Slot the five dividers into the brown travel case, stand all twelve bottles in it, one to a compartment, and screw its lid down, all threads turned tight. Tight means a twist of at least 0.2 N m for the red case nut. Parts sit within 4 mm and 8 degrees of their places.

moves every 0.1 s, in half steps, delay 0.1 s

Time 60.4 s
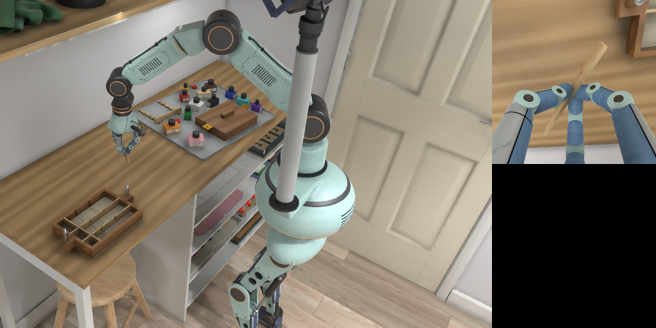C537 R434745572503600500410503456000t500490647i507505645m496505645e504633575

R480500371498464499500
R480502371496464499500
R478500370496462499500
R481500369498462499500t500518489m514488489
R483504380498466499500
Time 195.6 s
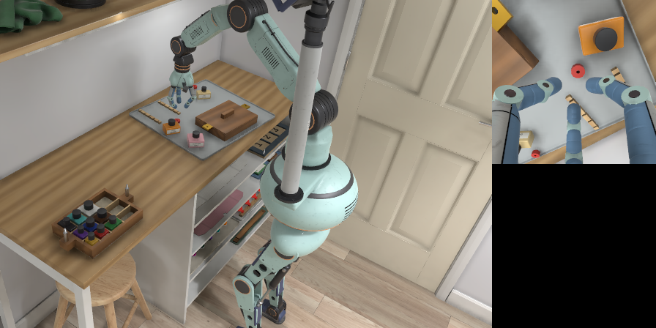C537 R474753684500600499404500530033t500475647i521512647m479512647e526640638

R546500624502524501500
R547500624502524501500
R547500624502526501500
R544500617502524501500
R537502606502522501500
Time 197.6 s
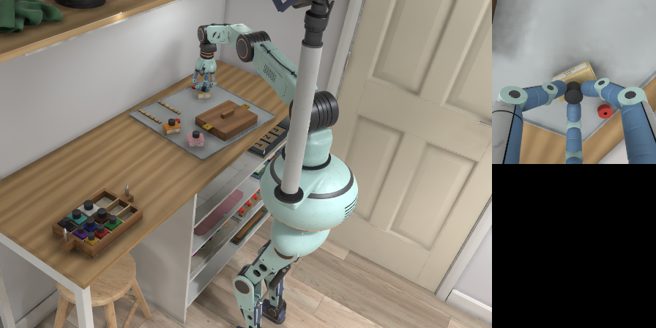C537 R491764735500600500421500561020t500482646i515509645m485509645e535676663

R500502500t500507496i490494494m511494494
Rt500514492i481489487m519489487
Rt500513493i483491489m516490489
R500498500m516491490
R500486500
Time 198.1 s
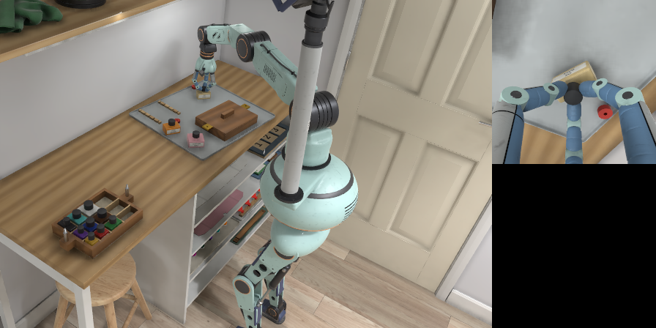C537 R491764734500600500421500561016t500483644i514507644m487508644e535676663

R500474500t500513494i483491490m516490490
R501470498
R501476498t500513493i482491489m517490489
R500484500t500514493
Rm518489489
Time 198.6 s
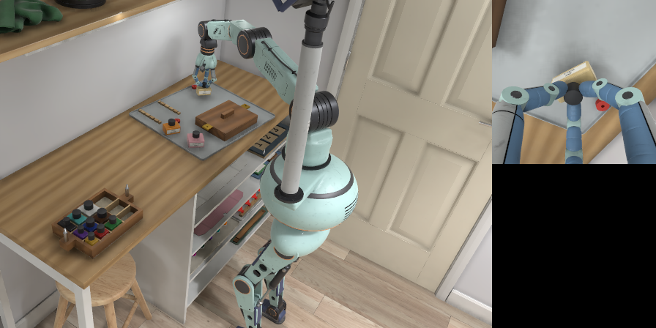C537 R491758734500600500421500561016t500483645i514507644m487508644e535672663

hold
hold
B500502500
B499507500
B499515500
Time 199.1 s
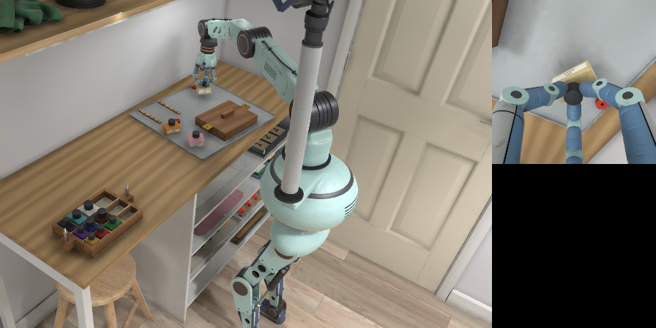C537 R491758734500600500421500561016t500483645i514508644m487508644e535672661

B499522500
B498528500
B498531500
B498531500
B498530500
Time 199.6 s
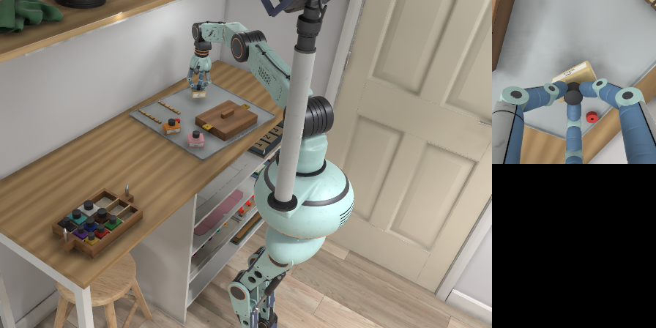C537 R484758722500600500421500561016t500483645i514508644m487508644e527672649

B498526500
B499521500
B499515500
B500507500
hold
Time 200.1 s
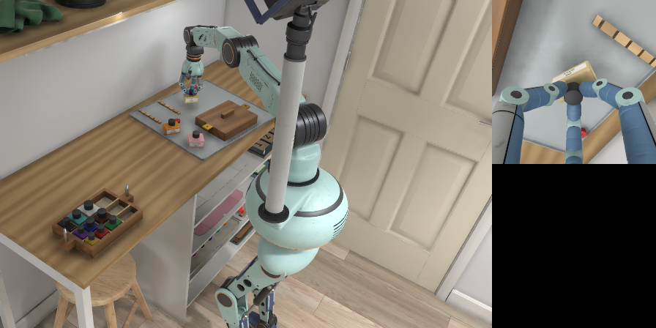C537 R478758711500600500421500561016t500483645i514508644m487508644e522672640

hold
hold
hold
hold
hold
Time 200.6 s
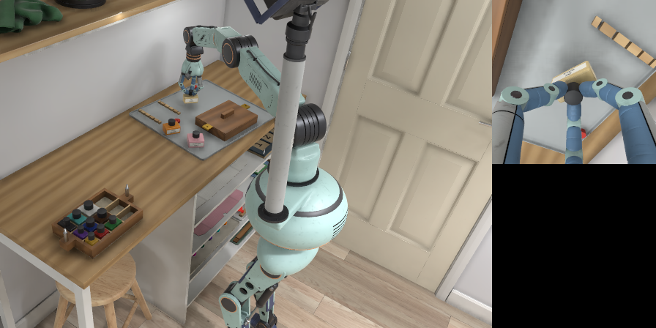C537 R478758712500600500421500561016t500483645i514508644m487508644e522672640

hold
R501478498
R498456493i481491488m517488488
R497434480500498500500
R493422461500496500500
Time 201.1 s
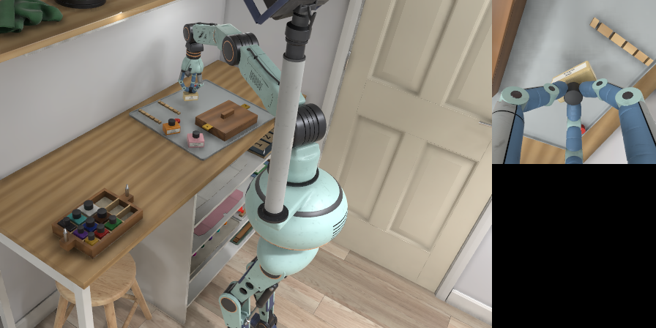C537 R478752711500600500421500561016t500483645i513508644m486507644e522664638

R488430436500494500500
R485450413498490499500
R482470393498488499500
R479484379498488499500
R477494374498488499500
